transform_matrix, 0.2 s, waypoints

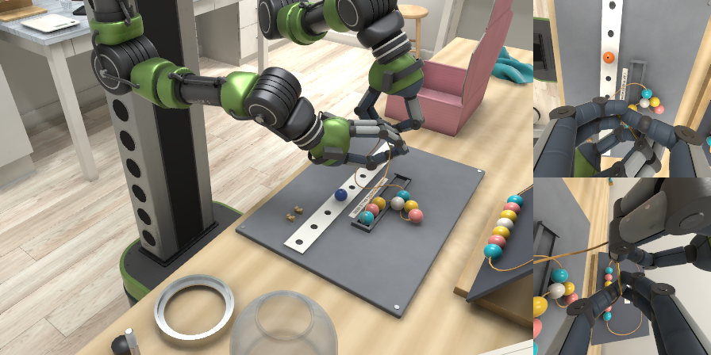R 603 -73 124, 80 59 -11, 8 7 99, 0, tips 0 -3 146, 12 3 147, -12 3 147. L 566 -35 120, 0 0 -100, 100 1 0, 0, tips 0 7 129, 12 -3 128, -12 -9 131. Base. Camera 805 -717 523, -49 65 -59, 80 60 0
right matrix: -0.594 0.082 0.800 0.603 0.804 0.071 0.590 -0.073 -0.008 0.994 -0.108 0.124; gripper: 0.000; thumb: 0.000 -0.003 0.146; index: 0.012 0.003 0.147; middle: -0.012 0.003 0.147
left matrix: -0.007 1.000 -0.002 0.566 1.000 0.007 0.003 -0.035 0.003 -0.002 -1.000 0.120; gripper: 0.000; thumb: 0.000 0.007 0.129; index: 0.012 -0.003 0.128; middle: -0.012 -0.009 0.131
base: 0.000 0.000 0.000

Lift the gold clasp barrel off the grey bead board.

right matrix: -0.587 0.082 0.805 0.623 0.809 0.057 0.584 -0.092 0.002 0.995 -0.100 0.131; thumb: 0.000 0.007 0.141; index: 0.012 -0.006 0.143; middle: -0.012 -0.005 0.143
left matrix: -0.016 1.000 0.012 0.569 1.000 0.016 -0.018 -0.033 -0.018 0.012 -1.000 0.122; thumb: 0.000 0.003 0.127; index: 0.012 -0.002 0.127; middle: -0.012 0.003 0.122
